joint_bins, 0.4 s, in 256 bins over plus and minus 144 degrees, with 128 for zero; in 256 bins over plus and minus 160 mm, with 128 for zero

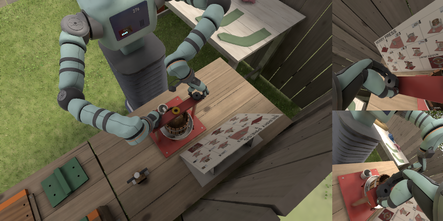R joints 69 47 -50 70 149 -111 -43, 512 -175 267, 0 1 -100, -40 92 1, 33, tips 13 16 105, 18 62 106, 3 62 106. L joints 101 32 -92 93 107 -114 162, 513 55 267, 1 0 -100, -74 -67 -1, 35, tips 13 -15 105, 18 -62 106, 4 -62 106. Torso joints 329. Base. Camera 789 -261 966, -38 21 -90, 57 82 -5

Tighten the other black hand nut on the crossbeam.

124 134 130 139 115 146 141 49 130 145 121 128 116 124 128 121 126 122 134 135 136 114 137 106 50 130 102 119 127 146 122 128 137 125 128 128 128 128
